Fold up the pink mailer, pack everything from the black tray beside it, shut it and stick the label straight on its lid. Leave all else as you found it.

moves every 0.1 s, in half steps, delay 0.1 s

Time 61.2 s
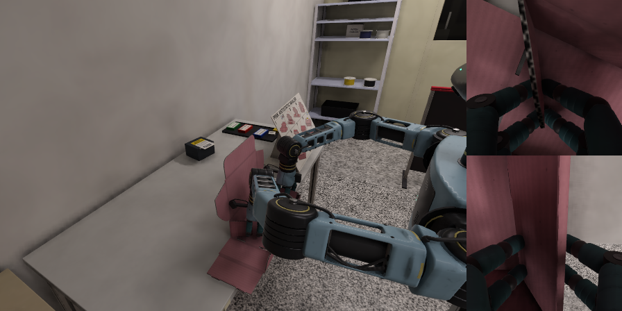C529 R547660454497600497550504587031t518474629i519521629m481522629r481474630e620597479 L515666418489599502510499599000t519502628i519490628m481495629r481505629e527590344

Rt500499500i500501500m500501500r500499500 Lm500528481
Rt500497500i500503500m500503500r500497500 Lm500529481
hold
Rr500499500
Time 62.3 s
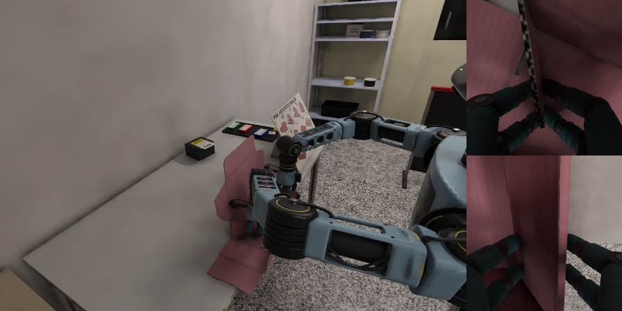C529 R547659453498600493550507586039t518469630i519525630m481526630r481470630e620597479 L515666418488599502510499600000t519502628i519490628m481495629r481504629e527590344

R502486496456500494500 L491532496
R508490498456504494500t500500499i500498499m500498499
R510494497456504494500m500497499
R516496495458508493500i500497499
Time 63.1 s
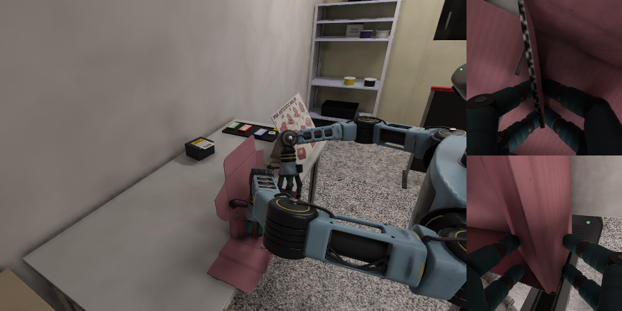C529 R552656451502587451557539572041t518468629i519526629m481527629r481470630e626604482 L515666418488599502510499600000t519502628i519490628m481495629r481504629e527590344

R512502488505532504500i500497500m500496500
R503500489515536510500m500498500
R500500488518534510500t500503501
R497500490512524509500
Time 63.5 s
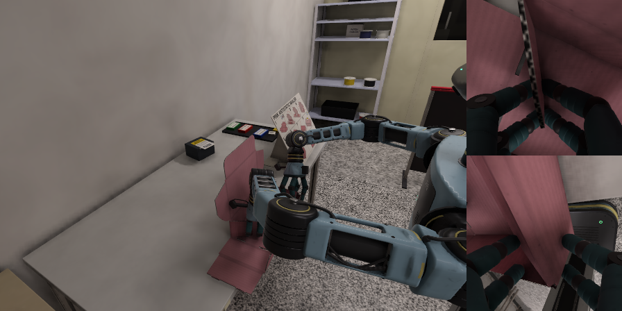C529 R555656449489587452569541559041t518468629i519525629m481525629r481470630e634604485 L515666418488599502510499600000t519502628i519490628m481495629r481504629e527590344

R496502493507514503500
hold
Rt500502499i500496499
hold
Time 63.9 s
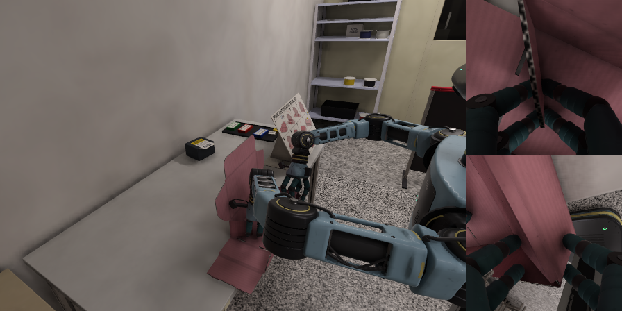C529 R555655448483589457573541555040t518469630i519526630m481526629r481470630e638603487 L515666418488599502510499600000t519502628i519490628m481495629r481504629e527590344

hold
R495502499505510501500i500495499
R495502499512522504500
R492502498518532506500
R490502499519536505500
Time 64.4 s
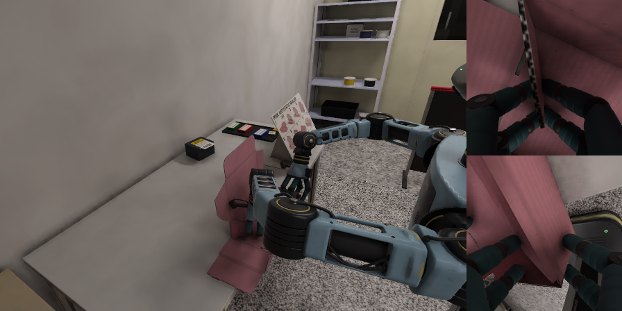C529 R555655448478590462576540551040t518470630i519526629m481525629r481470630e639603487 L515666418488599502510499600000t519502628i519490628m481495629r481504629e527590344

R488502500521536504500i500495499
R487502501522536501500
R482502501523532495500
R480506502524528485500
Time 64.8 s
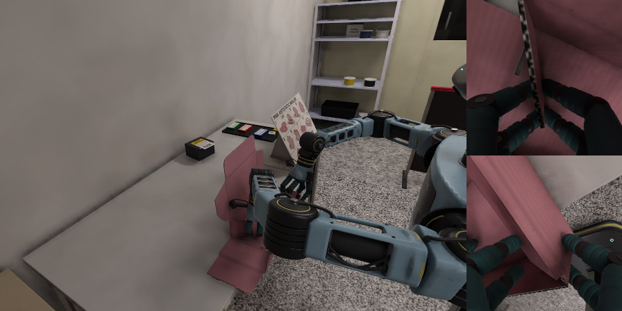C529 R554655448470593479585536539039t518470629i519525629m481527629r481470630e641601488 L515666418488599502510499600000t519502628i519490628m481495629r481504629e527590344

R479512504522518475500e434480479
R482516501519508470500
R485516502512502474500t501501500m500494499
hold
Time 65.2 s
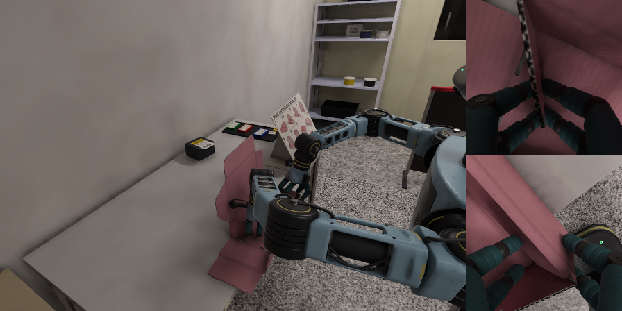C529 R552656449481598492592521534039t518470629i519525629m481529630r481470630e632597485 L514666418488599502510499600000t519502628i519490628m481495629r481505629e527590344

Rm500493499
Rm500492499
Rm500491499
hold
R493510504496502505500t500501501i500495498m500490498
R496504505493500519500
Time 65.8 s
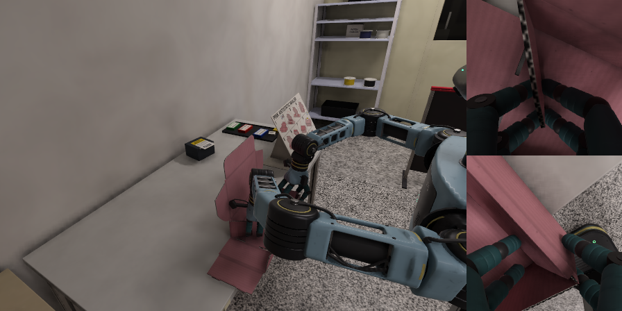C529 R552656449484599494592517535040t518469629i519525629m481529630r481470630e629597484 L514666418488599502510499600000t519502628i519490628m481495629r481505629e527590344

R500500507488500531500m500490498
R501494506485500537500m500490498
R501492506483500541500m500490498
R502490503483500541500t501502500
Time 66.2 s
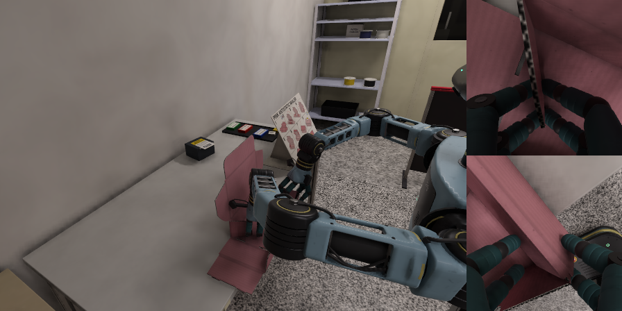C529 R553656449473596490590529534040t518469630i519525629m481525629r481470630e638598487 L514666418488599502510499600000t519502628i519490628m481495629r481505629e527590344

R503488505484500543500i500495500m500494499
R503488505484500543500m500496499
R503490505484500543500t500502499m500497499
R503492505484498543500m500499499
